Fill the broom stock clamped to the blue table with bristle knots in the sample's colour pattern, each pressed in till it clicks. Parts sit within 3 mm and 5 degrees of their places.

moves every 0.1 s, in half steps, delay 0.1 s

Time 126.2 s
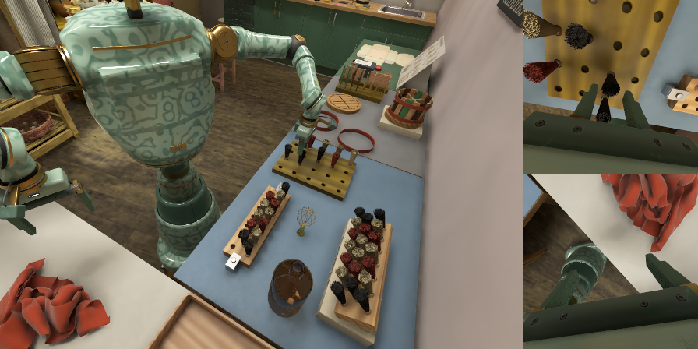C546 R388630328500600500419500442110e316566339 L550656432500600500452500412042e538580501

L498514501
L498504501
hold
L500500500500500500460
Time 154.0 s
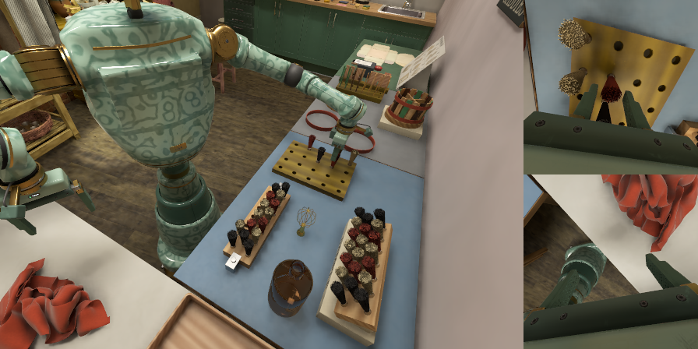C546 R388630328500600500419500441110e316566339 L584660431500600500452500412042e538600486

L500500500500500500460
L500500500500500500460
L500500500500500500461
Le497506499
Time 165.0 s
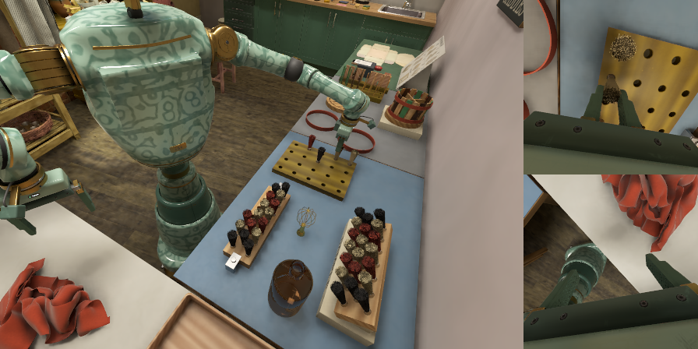C546 R388630328500600500419500442110e316566339 L591660444500600500452500412024e537596492

L498438501
L491412496
L481400488
L461408472
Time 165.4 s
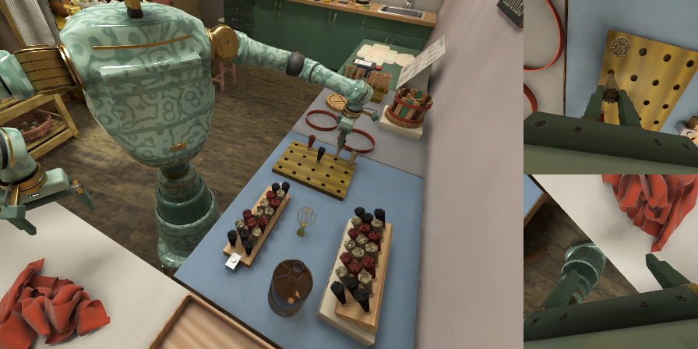C546 R388630328500600500419500442110e316566339 L591649443500600500452500412024e538591494

L442428455
L425458439
L415482429
L410498425e507522468
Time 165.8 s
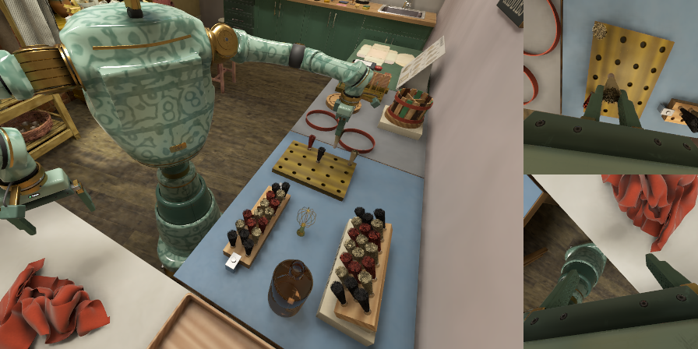C546 R388630328500600500419500442110e317566339 L580633434501600500452500412024e540585495

L412502424e506532459
L412502424
L413500426
L411500427
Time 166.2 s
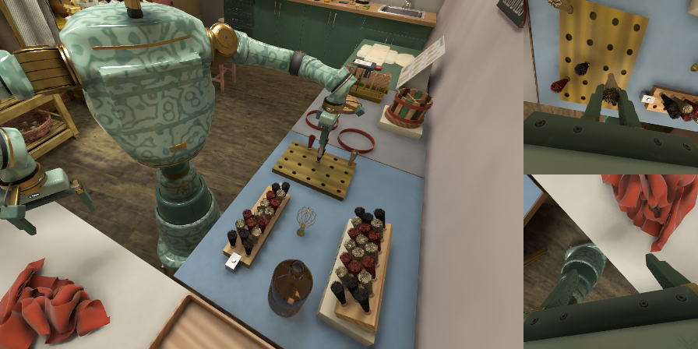C546 R388630328500600500419500442110e317566339 L562633418501600500452500412024e541590487

L414500427
L414500427
L413500426e500518421
L413500426e497518416
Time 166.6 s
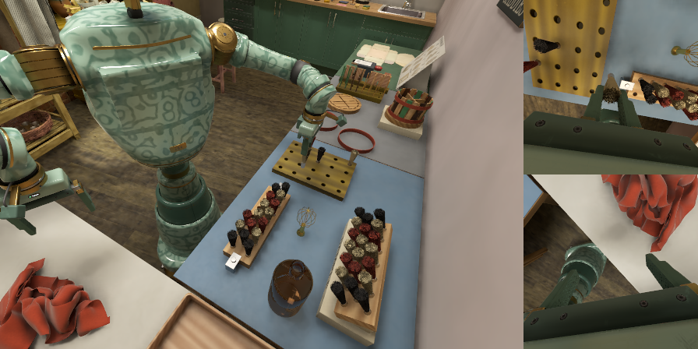C546 R388630328500600500419500442110e317566339 L543633402501600500452500412024e543593474

L416500426e494512413
L416500426e490506411
L414500427e482504409
L414500427e476504407
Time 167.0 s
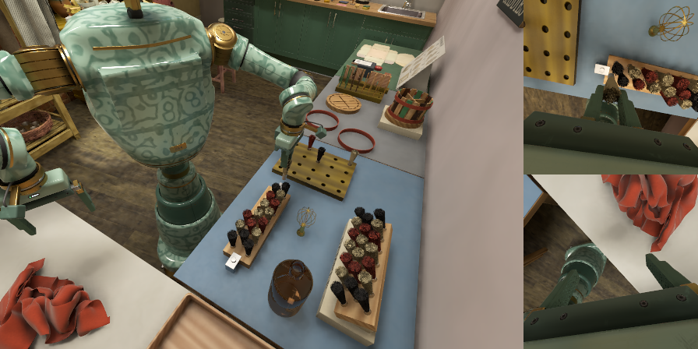C546 R388630328500600500419500442110e316566339 L524633386501600500452500413024e541596455

L416502426e470504409
L422520430e461518416
L434540434e453534430
L459560452e454550460
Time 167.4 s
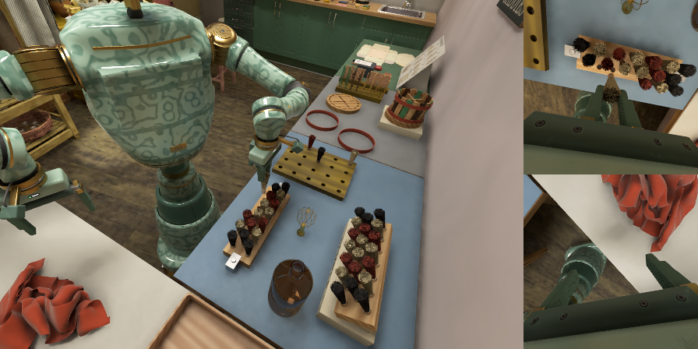C546 R388630328500600500419500442110e316566339 L506635371500600500451500413024e535597435

L481570472e460558486
L497562488e471550503
L502544496e482536506
L504522500
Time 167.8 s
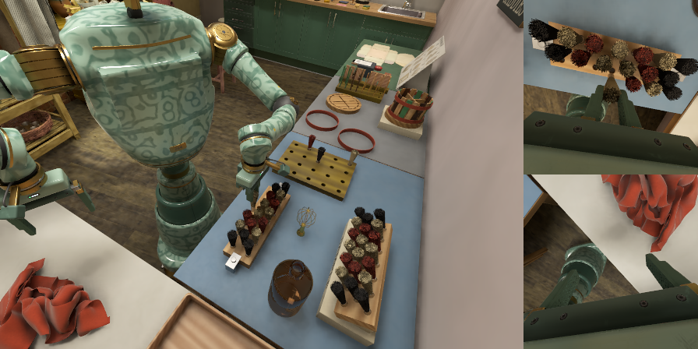C546 R388630328500600500419500441110e316566339 L500648363500600500452500412024e526608430

hold
L500500500
hold
hold
L501508502
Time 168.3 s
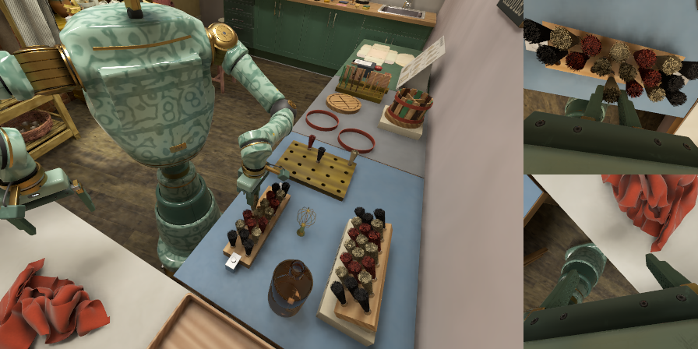C546 R388630328500600500419500442110e316566339 L500651363500600500452500412024e525610430

L502516499
L500518500
L500516500
L500524500
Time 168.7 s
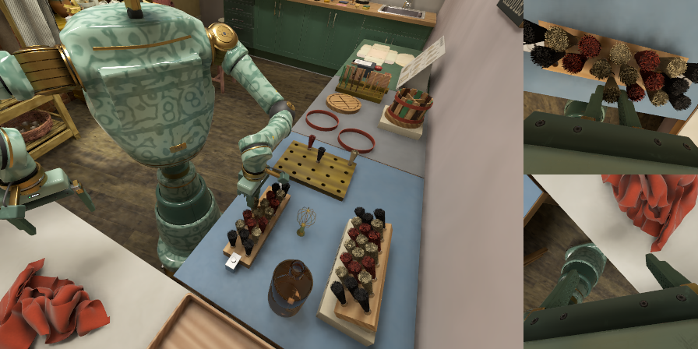C546 R388630328500600500419500442110e316566339 L501654363500600500452500412024e524612431

L500532500
L500530500
L501522502
L500524500
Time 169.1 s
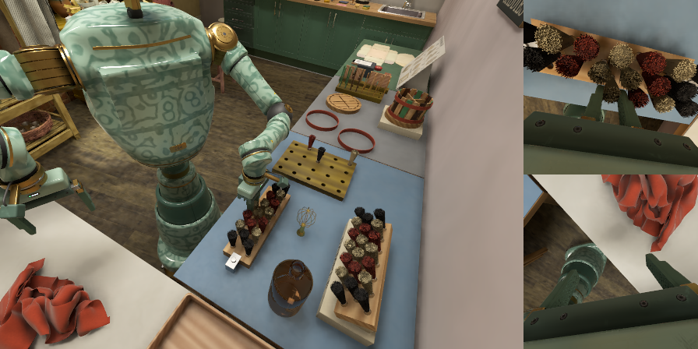C546 R388630329500600499419500441110e316566339 L501658363500600500452500412024e523614431

L500522500
L498510501
L498496501
L498494501
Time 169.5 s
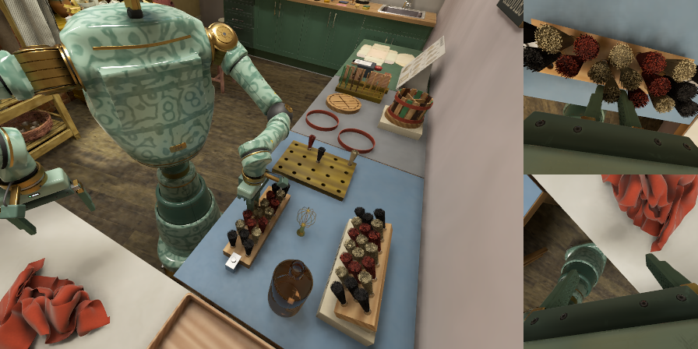C546 R388630328500600500419500442110e316566339 L501658363500600500452500412024e523614431

hold
hold
hold
L498494501500500500510
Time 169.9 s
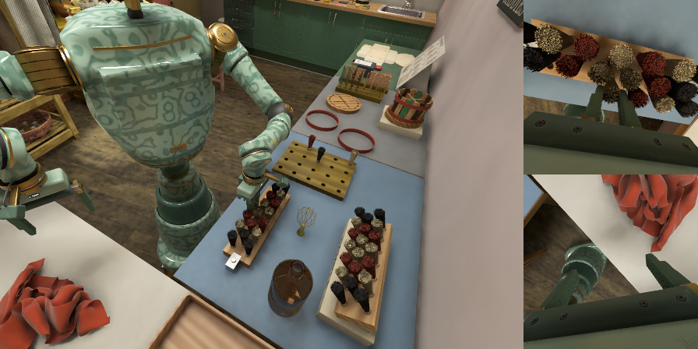C546 R388630328500600500419500442110e316567339 L501658363500600500452500412024e523614431

L498494501500500500506
hold
L501498502
L502494503e497500499
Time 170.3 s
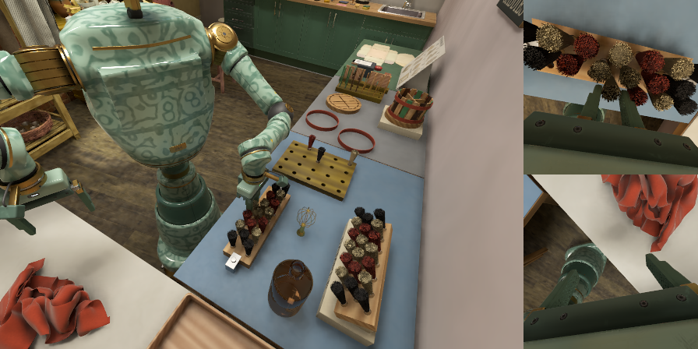C546 R388630328500600500419500442110e316566339 L500657363500600499452499412030e523614431

L507470512e512486505
L515446526500500500512e531468514
L538454557e548470546
L555478586e549482580
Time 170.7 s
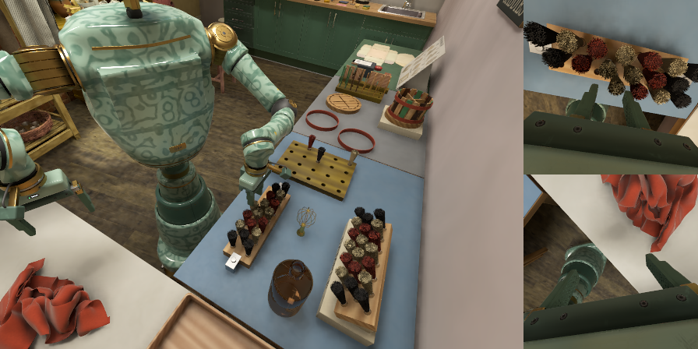C546 R388630328500600500419500442110e316566339 L503649366500600499451499413042e526611433

L562496598503500501500e542492600
L563502600e533492605
L562504598e526490609
L562504598e519486612
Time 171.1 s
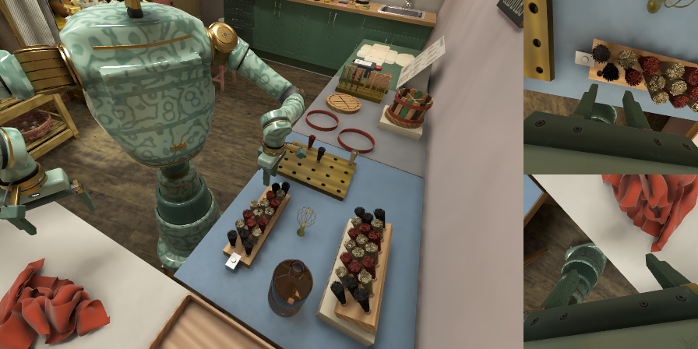C546 R388630328500600500419500441110e316566339 L516649386500600499452499412042e535608452

L564504599e512480613
L564504599
L562504598
L562504596
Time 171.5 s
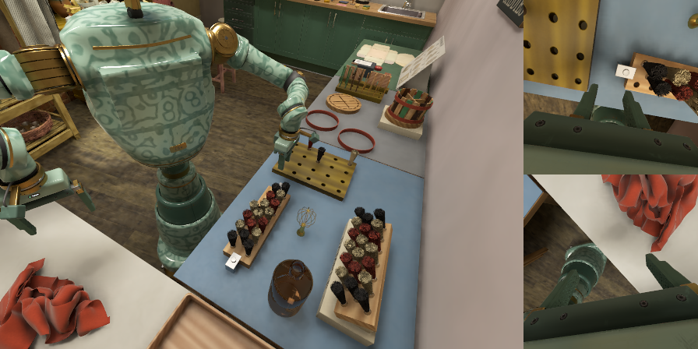C546 R388630328500600500419500442110e316566339 L530650407500600499452500412042e538604476

L562504596501500502500e493440599
L562504596
L561504597
L562502596
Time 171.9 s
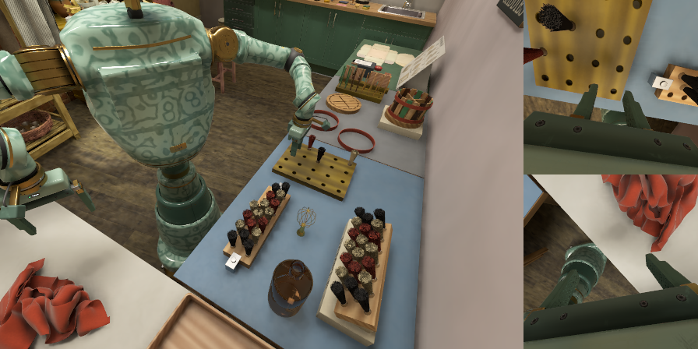C546 R388630328500600500419500442110e316566339 L544651428499600500452499412042e537590498

L561502594
L562502591
L558500584
L550500575
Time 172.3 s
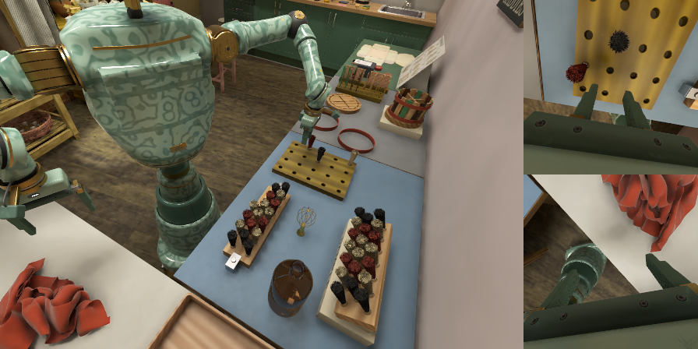C546 R388630328500600500419500442110e316566339 L557652448500600500452500413042e535561506

L538500557
L524500537
L511500519
hold
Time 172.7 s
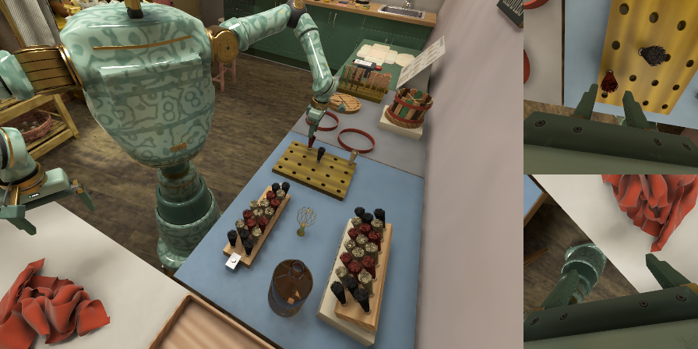C546 R388630328500600500419500442110e316566339 L564652459499600500451500413042e533552507

hold
hold
L498520501
L498538501
L500540500
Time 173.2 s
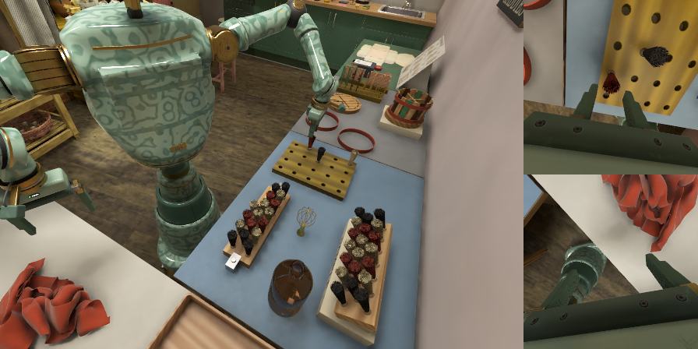C546 R388630328500600500419500442110e316566339 L564654459500600500451500413042e533553507

L500528500
L500514500
hold
L500500500
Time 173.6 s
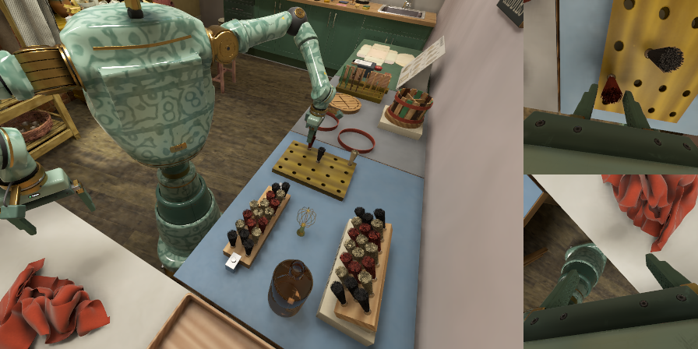C546 R388630328500600500419500441110e316566339 L564660459499600500451500413042e534558507

L500500500499500498460
L500500500499500498460
L500498500500500500470
hold
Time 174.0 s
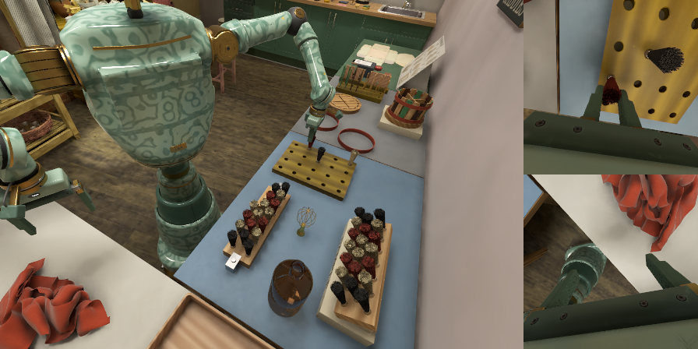C546 R388630328500600500419500442110e316566339 L564660459500600500452500413025e534558507

hold
hold
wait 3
L499500503e496510509
Le493516516
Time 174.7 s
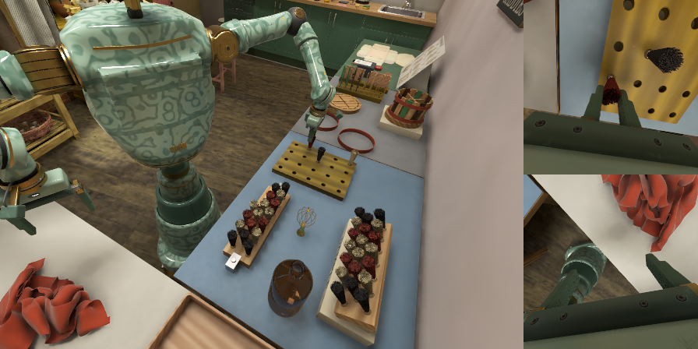C546 R388630328500600500419500442110e316566339 L564660459500600500452500413024e534558507

Le493518516
L498500501500498500500
Le497514506
Le494514510
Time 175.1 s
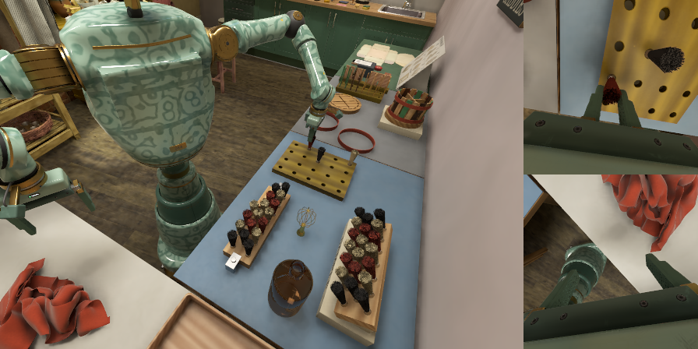C546 R388630328500600500419500441110e316566339 L564660459500600500452500412024e533561509

L498500501e494514510
L499486503e493504511
L498458501
L496430498
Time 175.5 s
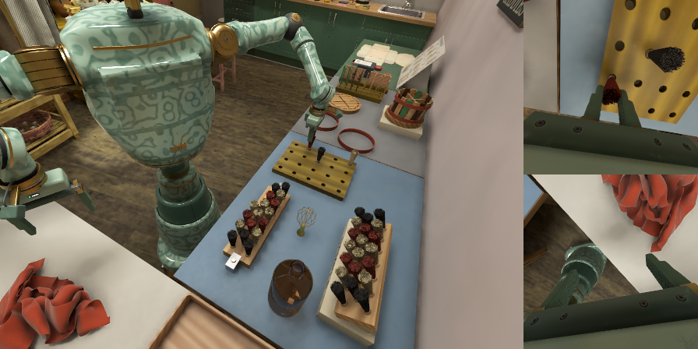C546 R388630328500600500419500442110e316566339 L564659459500600500452500412024e532564512

L492408493
L481404476
L467414455
L453440435
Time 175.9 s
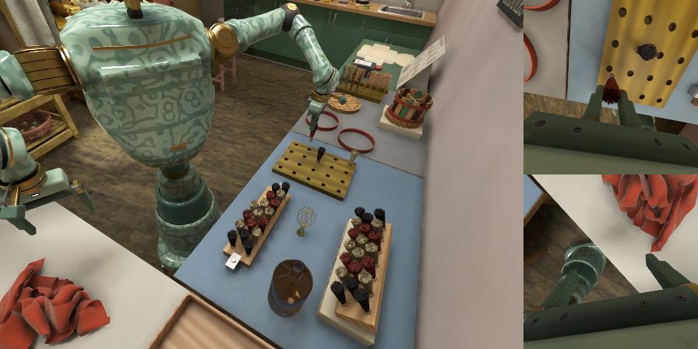C546 R388630328500600500419500442110e316566339 L562641457501600500452500412024e528557515

L444468419
L439490411
L438498409
L436500410
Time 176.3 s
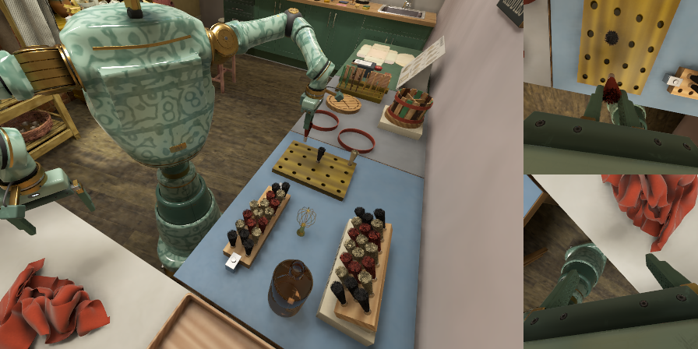C546 R388630328500600500419500442110e316566339 L551633441500600500452500412024e533563510

L436500410500502500500e536592423
L437500407e533580409
L437500407500500500500e528562401
L438500409
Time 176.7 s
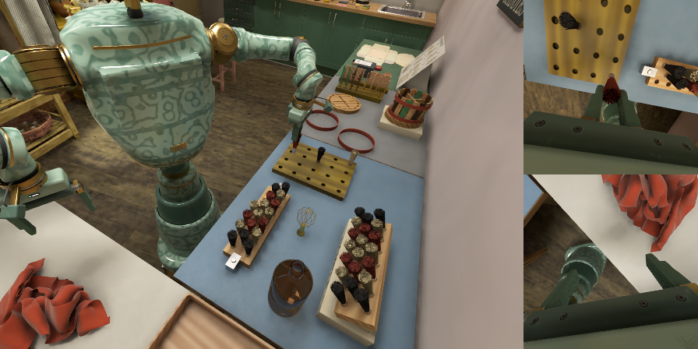C546 R388630328500600499419500441110e317566339 L537633421500600500451500413024e541581494

L439500411
L437500412
L437500412
L436498410
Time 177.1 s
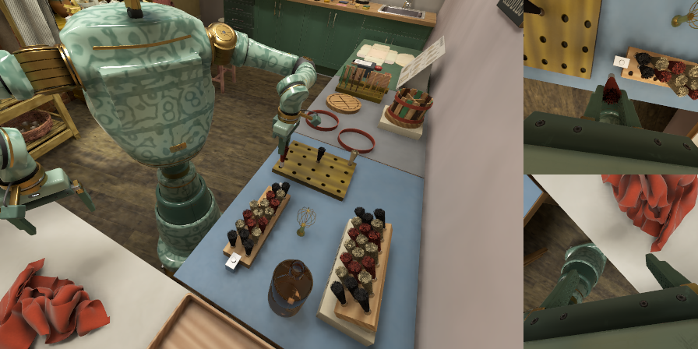C546 R388630328500600500419500442110e317566339 L524633401500600500452500412024e544590470

L438498409e483516392
L443512413
L449536421
L465558439
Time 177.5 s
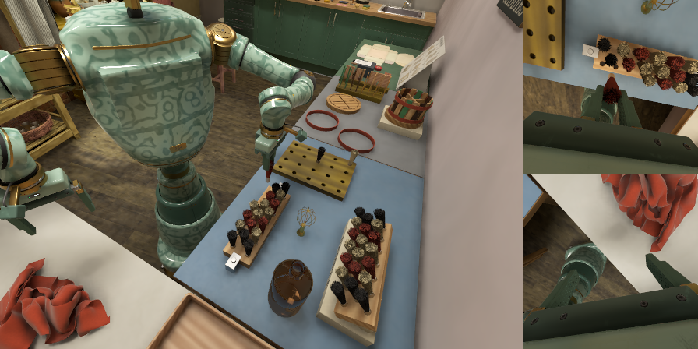C546 R388630328500600500419500442110e317566339 L510634382500600501452501412024e541593447

L483570463e467558475
L496566481e473556497
L502552492
L503532498
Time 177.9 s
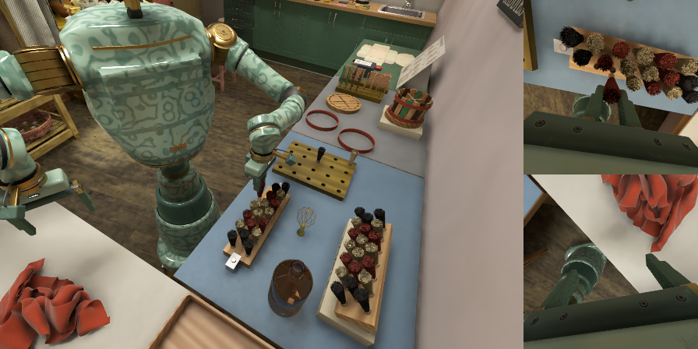C546 R388630328500600500419500442110e316566339 L505647373499600501452500412024e534603439

hold
L501502502
hold
hold
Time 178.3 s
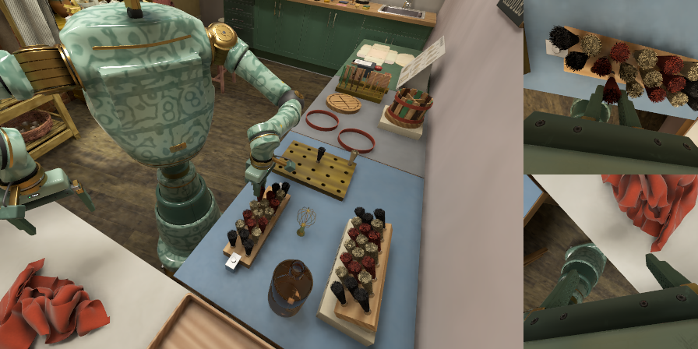C546 R388630328500600500419500442110e316566339 L505651372500600500452500412024e532606439

hold
L500508500
L502516499
L502518499
L500518500
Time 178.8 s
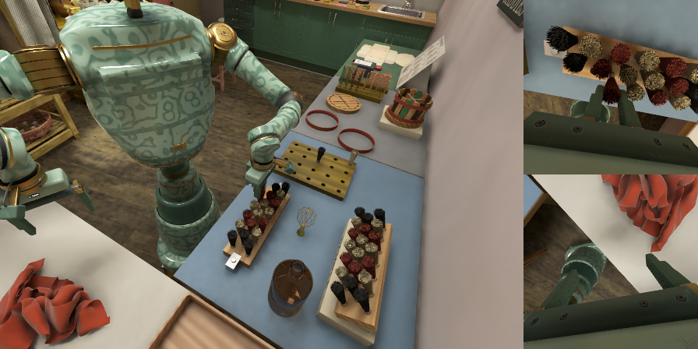C546 R388630328500600500419500442110e316566339 L506653372500600500452500412024e532607440

L498524501499500498500
L498532501
L500530500
L501522502
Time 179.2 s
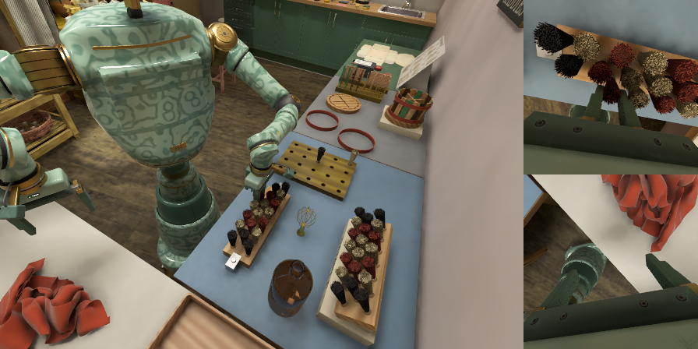C546 R388630328500600500419500441110e316566339 L506658372500600500452500412024e530610440

L501522502
hold
L501508502
L501496502
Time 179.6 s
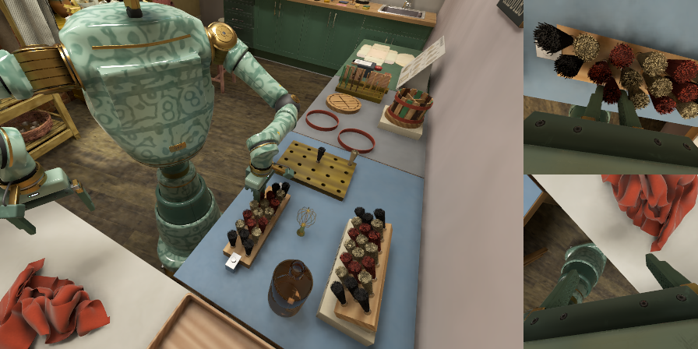C546 R387630329500600500419500442110e317566339 L506658372500600500452500412024e530610440

L499492503e500502500
hold
hold
hold
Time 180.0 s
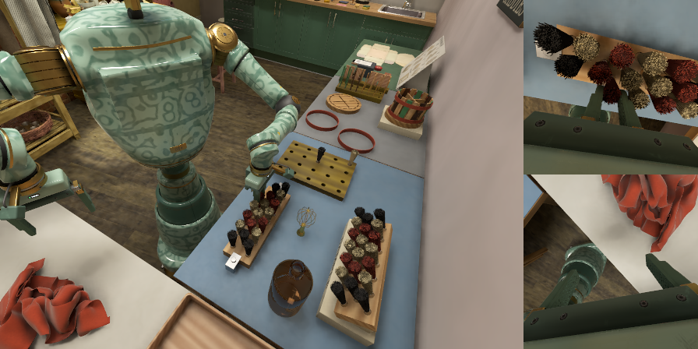C546 R388630328500600500419500442110e316567339 L506658372500600500452500412024e530611441

L500492500500500500510
L501492502500500500506
hold
hold
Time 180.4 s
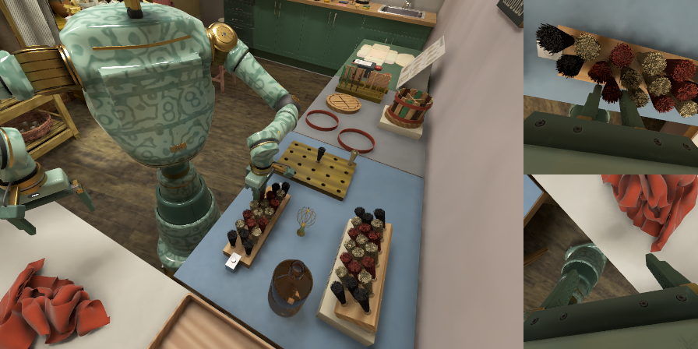C546 R388630328500600500419500441110e316566339 L506657372500600499452500412030e530611441

L500494500
L506468506
L517444513501500502512
L546452531
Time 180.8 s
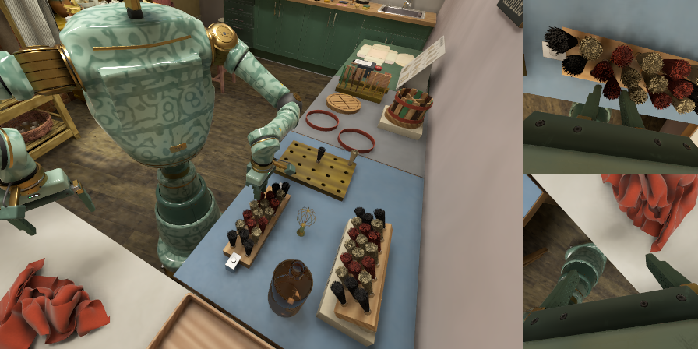C546 R388630328500600500419500442110e316566339 L507653373500600499452500412030e531609441

L573476550
L588494560e523490575
L591500561e516496576
L590502559e514492573
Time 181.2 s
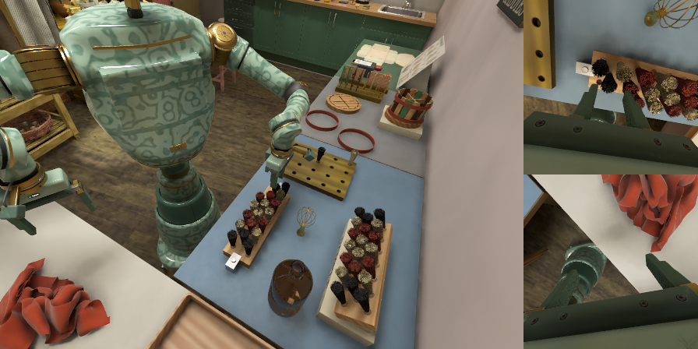C546 R388630328500600500419500441110e316566339 L523648383499600500452499412042e538603452

L590504559e511488567
L590504559e507488563
L590502559
L591502558
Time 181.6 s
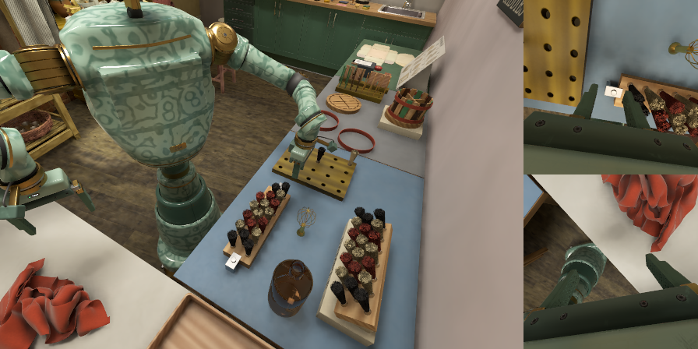C546 R388630328500600500419500442110e316566339 L542649396499600500452499412042e540601467

L591502558
L590502559
L590502559
L591502558499500498500
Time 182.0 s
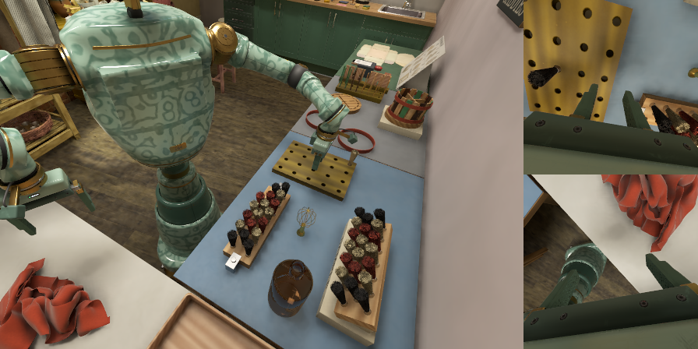C546 R388630328500600500419500442110e316566339 L562650408499600500452500412042e541597477

L591502558
L591502558e499498510
L591502558
L590502559
